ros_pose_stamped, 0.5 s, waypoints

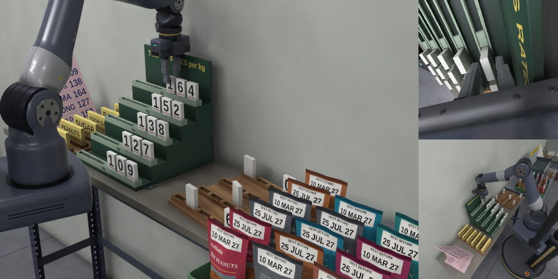R 504 225 247, -1 0 -100, 96 28 0, 27. Base. Camera -165 -1448 762, 40 84 -37, 90 -43 -2
pose: {position: {x: 0.5043, y: 0.2252, z: 0.2467}, orientation: {x: -0.599, y: -0.801, z: 0.000, w: 0.004}}
gripper: {position: 0.0268}
base: {forward: 0.0000, left: 0.0000, turn_left: 0.000}

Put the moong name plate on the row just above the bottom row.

pose: {position: {x: 0.4791, y: 0.2793, z: 0.2616}, orientation: {x: -0.599, y: -0.801, z: 0.000, w: 0.004}}
base: {forward: 0.0000, left: -0.0001, turn_left: 0.000}
